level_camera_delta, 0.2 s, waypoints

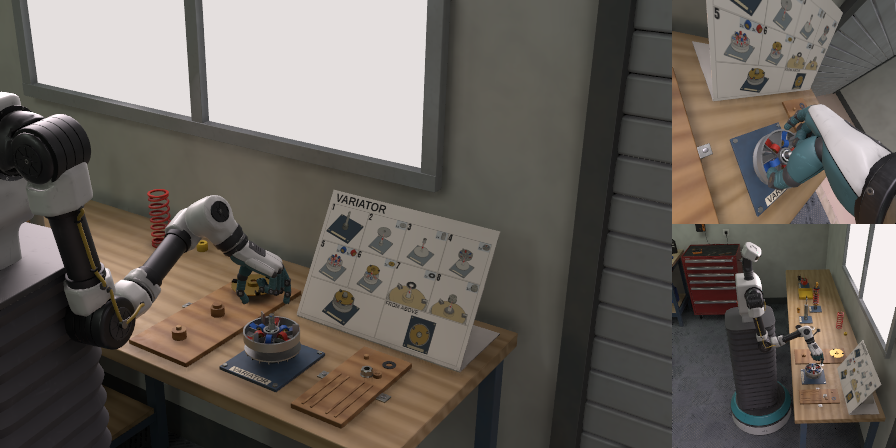R -148 897 1693, 0 100 -1, 100 0 6, 47, tips 15 6 122, 15 91 125, 6 44 74, -10 40 66, -22 39 60. Base. Camera 1028, 0 40 92, 100 0 0

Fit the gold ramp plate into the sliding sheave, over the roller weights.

R492507546501468499485t501510486i501487483m500500500r500500500l500500500 B500500500
